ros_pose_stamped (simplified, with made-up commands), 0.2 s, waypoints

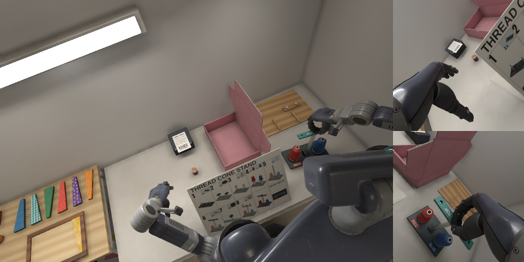R 374 -317 239, -1 -1 -100, 97 23 -2, 19, tips 14 29 124, 24 62 125, 6 64 125, -10 41 57, -22 40 52. L 401 381 218, 0 0 -100, -90 43 0, 96, tips 15 12 123, 21 -106 124, 4 -106 125, -13 -107 122, -28 -104 102. Base. Camera 16 249 1151, 56 -10 -82, -41 -89 -18
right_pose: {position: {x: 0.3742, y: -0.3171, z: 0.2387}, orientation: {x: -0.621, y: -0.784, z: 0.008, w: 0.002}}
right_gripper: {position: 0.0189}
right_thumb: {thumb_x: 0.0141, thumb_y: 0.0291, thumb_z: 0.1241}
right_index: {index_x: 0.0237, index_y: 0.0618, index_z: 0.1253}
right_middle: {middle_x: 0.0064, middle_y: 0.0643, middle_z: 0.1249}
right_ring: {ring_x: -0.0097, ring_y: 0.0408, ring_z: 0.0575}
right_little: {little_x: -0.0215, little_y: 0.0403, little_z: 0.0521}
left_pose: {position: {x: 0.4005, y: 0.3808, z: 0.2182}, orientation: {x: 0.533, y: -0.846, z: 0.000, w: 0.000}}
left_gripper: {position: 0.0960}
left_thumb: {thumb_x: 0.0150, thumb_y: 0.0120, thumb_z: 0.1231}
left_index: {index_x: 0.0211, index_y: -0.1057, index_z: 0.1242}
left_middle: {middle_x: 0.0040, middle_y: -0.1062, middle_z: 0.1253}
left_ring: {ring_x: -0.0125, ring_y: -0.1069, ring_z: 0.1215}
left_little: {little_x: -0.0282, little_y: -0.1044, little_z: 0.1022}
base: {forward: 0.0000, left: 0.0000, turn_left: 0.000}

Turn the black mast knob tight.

right_pose: {position: {x: 0.3741, y: -0.3168, z: 0.2382}, orientation: {x: -0.730, y: -0.683, z: 0.008, w: 0.004}}
right_gripper: {position: 0.0044}
right_thumb: {thumb_x: 0.0169, thumb_y: 0.0462, thumb_z: 0.1190}
right_index: {index_x: 0.0219, index_y: 0.0536, index_z: 0.1227}
right_middle: {middle_x: 0.0060, middle_y: 0.0560, middle_z: 0.1220}
right_ring: {ring_x: -0.0097, ring_y: 0.0418, ring_z: 0.0565}
right_little: {little_x: -0.0212, little_y: 0.0405, little_z: 0.0518}
left_pose: {position: {x: 0.4002, y: 0.3803, z: 0.2182}, orientation: {x: 0.534, y: -0.846, z: 0.000, w: 0.000}}
base: {forward: -0.0001, left: 0.0000, turn_left: -0.001}
